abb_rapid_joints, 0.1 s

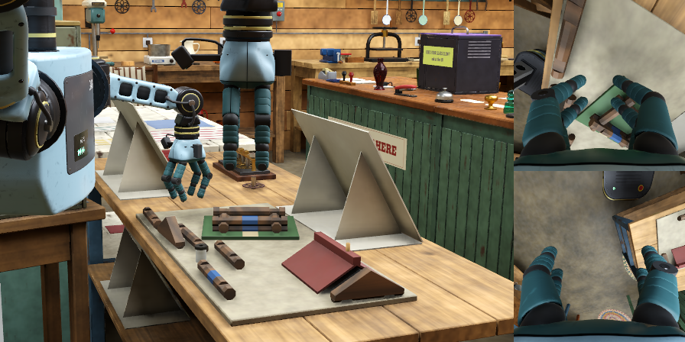R joints -8 132 30 115 -45 86 128, 377 -257 348, 0 0 -100, 0 100 0, 112, tips 19 -66 131, 19 66 131, -19 66 131, -19 -66 131. L joints 90 119 -103 98 -91 78 23, 228 620 87, 0 -1 -100, 72 69 -1, 35, tips 19 26 131, 19 -26 131, -19 -25 131, -19 26 131. Torso joints 672. Base. Camera 384 -1210 516, 1 98 -20, 100 0 1
T_ROB_R: MoveAbsJ [-8.3,132.4,29.5,114.9,-45.1,86.1,127.9], vmax, fine, tool0;
T_ROB_R: g_MoveTo 111.7;
T_ROB_R: Set_thumb [18.6,-65.9,131.2];
T_ROB_R: Set_index [18.6,65.7,131.2];
T_ROB_R: Set_middle [-18.6,65.7,131.2];
T_ROB_R: Set_ring [-18.6,-65.7,131.2];
T_ROB_L: MoveAbsJ [90.0,119.4,-102.5,98.3,-91.4,77.7,22.9], vmax, fine, tool0;
T_ROB_L: g_MoveTo 35.3;
T_ROB_L: Set_thumb [18.6,25.7,131.1];
T_ROB_L: Set_index [18.6,-25.8,130.8];
T_ROB_L: Set_middle [-18.6,-25.5,131.3];
T_ROB_L: Set_ring [-18.6,25.7,130.7];
Set_torso [672.4];
Set_base [0.0,0.0,0.0];

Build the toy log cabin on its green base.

T_ROB_R: MoveAbsJ [-8.3,132.4,29.5,115.0,-45.1,86.0,127.9], vmax, fine, tool0;
T_ROB_L: MoveAbsJ [90.0,126.1,-102.4,101.3,-92.1,78.1,7.3], vmax, fine, tool0;
T_ROB_L: g_MoveTo 35.4;
T_ROB_L: Set_thumb [18.6,26.0,130.4];
T_ROB_L: Set_index [18.6,-26.1,131.0];
T_ROB_L: Set_middle [-18.6,-25.4,131.3];
T_ROB_L: Set_ring [-18.6,25.3,130.8];
Set_base [0.0,-0.2,0.0];
